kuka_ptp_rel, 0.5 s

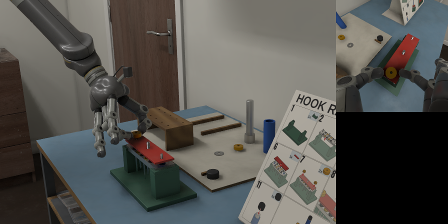R joints -65 55 -61 134 18 12 149, 494 -109 114, 25 -62 -74, -90 -43 6, 36, tips 0 -32 158, 30 113 166, 0 27 161, -30 113 166. Torso joints 771. Base. Camera -24 -1138 540, 49 82 -31, 85 -53 -5

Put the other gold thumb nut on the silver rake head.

PTP_REL {A1 -0.69, A2 -0.77, A3 -1.27, A4 0.24, A5 -0.59, A6 0.80, A7 -0.71}
GRIP(36.4)
SET_thumb({thumb_x 0.0, thumb_y 1.1, thumb_z -0.1})
SET_index({index_x 0.0, index_y 5.4, index_z -5.3})
SET_ring({ring_x 0.0, ring_y 5.3, ring_z -4.5})
